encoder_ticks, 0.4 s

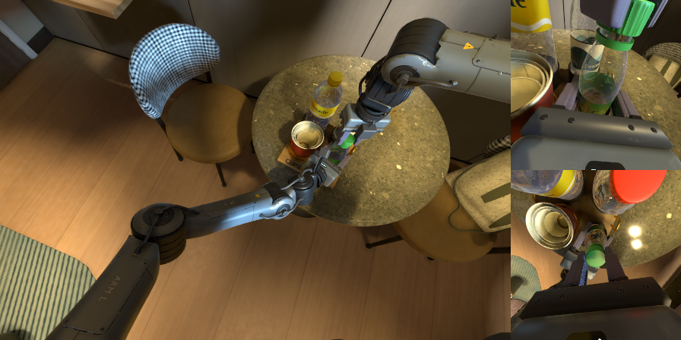R joints 110 51 -119 104 -74 9 -28, 477 -312 983, -1 1 -100, -19 -98 -1, 34. L joints 52 -8 -105 65 16 -23 -114, 484 -322 874, 55 -78 -31, -81 -58 2, 56. Torso joints 435. Base. Camera 215 -10 1542, 36 -6 -93, -17 -99 0
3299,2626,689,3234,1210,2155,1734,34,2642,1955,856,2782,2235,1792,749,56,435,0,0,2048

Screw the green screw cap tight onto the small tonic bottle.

3279,2631,714,3233,1195,2137,1934,0,2642,1956,855,2783,2237,1790,747,54,434,0,0,2048
